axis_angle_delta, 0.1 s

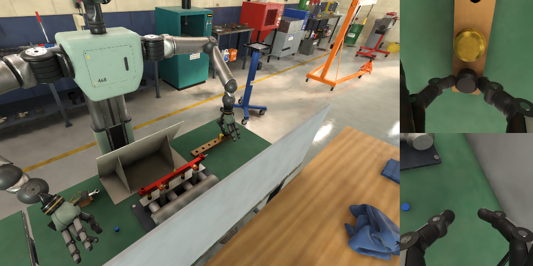R 578 -314 141, 64 39 -66, 77 -37 52, 30, tips 0 -25 144, 23 102 129, 0 23 146, -23 101 131. L 382 544 43, 11 0 -99, -99 -1 -11, 26, tips 0 23 145, 23 -88 141, 0 -20 146, -23 -86 141. Base. Camera 1022 -284 833, -58 54 -61, 65 76 5

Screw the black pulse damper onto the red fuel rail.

right position: 0.0 0.0 0.0; gripper: 3.1; thumb: 0.0 -0.1 0.0; index: 0.0 0.0 0.0; middle: 0.0 0.0 0.0; ring: 0.0 0.3 -0.3
left position: 0.2 -0.2 2.5; rotation: -0.06 -0.99 0.16 0.1; gripper: 1.1; thumb: 0.0 -2.1 -0.8; index: 0.0 -0.1 -0.1; middle: 0.0 3.0 -1.3; ring: 0.0 0.7 0.3
base: 0.0 0.0 0.0
